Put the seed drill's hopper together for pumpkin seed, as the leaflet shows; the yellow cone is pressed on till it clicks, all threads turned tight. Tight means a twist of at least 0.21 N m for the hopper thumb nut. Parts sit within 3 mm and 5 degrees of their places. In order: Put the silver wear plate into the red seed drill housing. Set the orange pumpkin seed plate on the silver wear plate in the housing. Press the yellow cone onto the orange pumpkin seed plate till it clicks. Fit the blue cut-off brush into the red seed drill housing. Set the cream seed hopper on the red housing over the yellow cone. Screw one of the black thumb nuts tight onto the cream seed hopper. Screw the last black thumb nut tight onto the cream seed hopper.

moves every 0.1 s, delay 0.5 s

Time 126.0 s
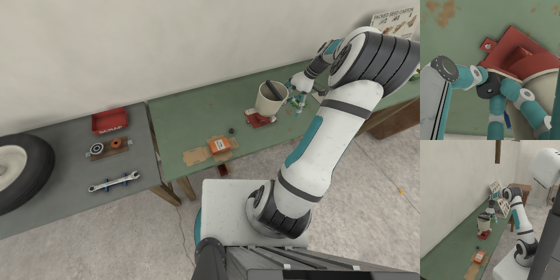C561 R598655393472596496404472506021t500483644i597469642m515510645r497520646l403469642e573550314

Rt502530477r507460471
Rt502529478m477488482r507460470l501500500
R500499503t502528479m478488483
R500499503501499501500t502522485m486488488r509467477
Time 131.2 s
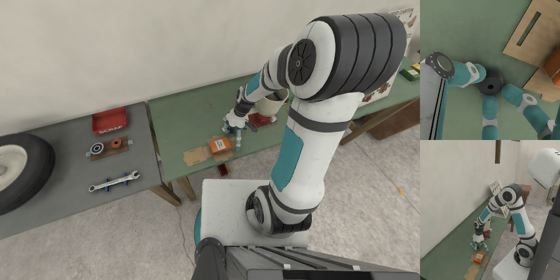C561 R529679362488599502402488515030t500477645i610464631m513519645r486519645l389464631e543535299

hold
Rt500505500m497496500r503496500
Rt500506500m497496500r503495500
Rt500506500m497496500r503496500
Rt500505500m496495500r504495500
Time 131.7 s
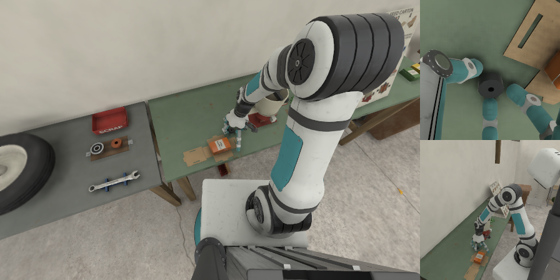C561 R529679362488599502402488515037t500474646i612464630m516522647r484522647l389464631e543536299

Rt500503498m498497498r503497498l499500499
Rt500508495i496501504m495493495r505493495l501501501
Rt500513492i494502505m493490493r508490493l504502504
R500497499m492491493l506502505
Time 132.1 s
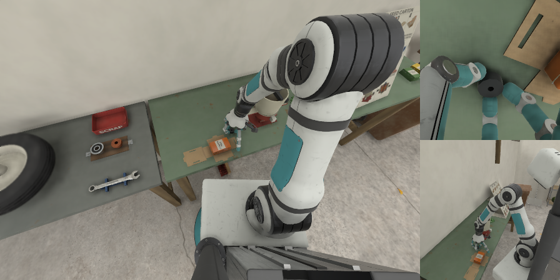C561 R529679362488599502402488515026t500480647i612464630m513517647r487517647l389464631e543536299

R497484499501500500500i494502505l507502505
R491469498502501500500i494502505l506502505
R480458497505503502500i494502504l506502504
R472455496509506503500i494502504m493491495l506502504
